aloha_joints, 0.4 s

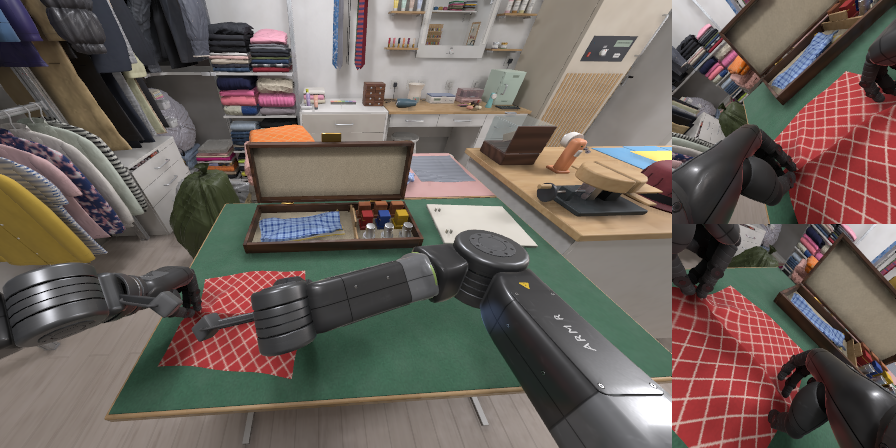R joints 90 7 -89 115 44 -99 95, 411 79 815, 0 -1 -100, 99 15 0, 32, tips 14 18 124, 24 75 125, 6 55 125, -10 40 66, -21 39 59. L joints 90 79 -83 135 56 -66 57, 429 277 839, 1 0 -100, -99 10 -1, 0, tips 17 -36 123, 24 -47 125, 4 -42 123, -10 -43 56, -22 -42 50. Torso joints 178. Base. Head -3 30. Camera 169 -2 1269, 77 -5 -64, -5 -100 1
[1.576, 1.385, -1.452, 2.364, 0.982, -1.159, 0.990, 0.00, 0.017, -0.036, 0.123, 0.024, -0.047, 0.125, 0.004, -0.042, 0.123, -0.010, -0.043, 0.056, -0.022, -0.042, 0.050, 1.576, 0.128, -1.558, 2.012, 0.776, -1.724, 1.650, 0.33, 0.014, 0.018, 0.124, 0.024, 0.075, 0.125, 0.006, 0.055, 0.125, -0.010, 0.040, 0.066, -0.021, 0.039, 0.059, 0.178, 0.000, 0.000, 0.000, -0.051, 0.524]

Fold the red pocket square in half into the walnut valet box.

[1.577, 1.386, -1.452, 2.365, 0.982, -1.159, 0.990, 0.00, 0.017, -0.049, 0.118, 0.021, -0.040, 0.122, 0.005, -0.038, 0.120, -0.011, -0.042, 0.056, -0.021, -0.042, 0.050, 1.573, 0.130, -1.565, 2.014, 0.767, -1.722, 1.653, 0.27, 0.015, 0.020, 0.124, 0.024, 0.075, 0.126, 0.007, 0.046, 0.126, -0.010, 0.040, 0.066, -0.021, 0.039, 0.059, 0.178, 0.000, 0.000, 0.000, -0.050, 0.524]
